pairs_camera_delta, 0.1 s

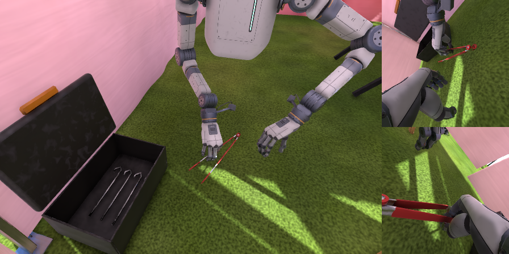R 90 113 884, -7 80 60, 22 60 -77, 0, tips 13 41 123, 21 48 125, 4 59 124, -12 67 121, -28 51 109. L 303 86 810, 1 89 45, 100 -5 8, 57, tips 15 -10 124, 21 -83 125, 4 -83 126, -12 -83 122, -28 -85 109. Camera 760, 1 -74 -67

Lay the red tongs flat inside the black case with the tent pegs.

R: position x=+4 y=+5 z=+11 rotation rx=-1.3 ry=+7.3 rz=+6.1 thumb thumb_x=+3 thumb_y=+10 thumb_z=-3 index index_x=-1 index_y=-8 index_z=-3 middle middle_x=+0 middle_y=+1 middle_z=+0 ring ring_x=+0 ring_y=+0 ring_z=+0 little little_x=+0 little_y=+1 little_z=+0 | L: grip=-1 thumb thumb_x=+0 thumb_y=+0 thumb_z=+0 index index_x=+0 index_y=+0 index_z=+0 middle middle_x=+0 middle_y=+0 middle_z=+0 ring ring_x=+0 ring_y=+0 ring_z=+0 little little_x=+0 little_y=+0 little_z=+0
